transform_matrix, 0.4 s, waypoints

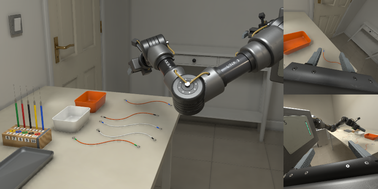R 348 -115 291, -25 97 -7, 97 25 5, 110. L 611 405 174, 78 -35 -52, -32 -94 15, 58. Camera -382 1350 533, 67 -66 -32, -70 -72 1
right matrix: -0.070 0.965 -0.251 0.348 0.055 0.255 0.965 -0.115 0.996 0.054 -0.071 0.291; gripper: 0.110
left matrix: 0.543 -0.315 0.778 0.611 -0.049 -0.937 -0.345 0.405 0.838 0.149 -0.525 0.174; gripper: 0.058

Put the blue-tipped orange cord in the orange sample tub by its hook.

right matrix: -0.070 0.966 -0.249 0.348 0.054 0.253 0.966 -0.116 0.996 0.054 -0.070 0.291
left matrix: 0.662 -0.275 0.697 0.697 -0.189 -0.961 -0.200 0.382 0.725 0.001 -0.688 0.071; gripper: 0.044
